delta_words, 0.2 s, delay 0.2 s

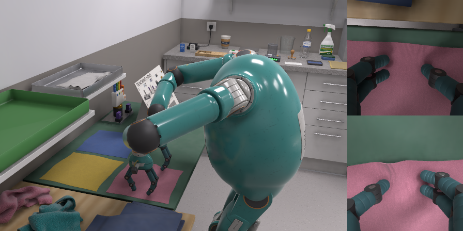R -48 751 1363, 1 100 0, 96 -1 -28, 42, tips 0 -31 145, 12 29 146, -12 29 147. L -94 752 1181, 4 100 -1, -96 4 27, 44, tips 0 31 145, 12 -30 147, -12 -30 147. Base. Camera 776, 1 36 93, 100 -3 0

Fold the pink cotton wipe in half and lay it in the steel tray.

R right 1 down 1 tipaway 0 open 4t500498500i500502500m500502500 L right 1 tipaway 0 open 2t500500500i500500500m500499500 B500500500
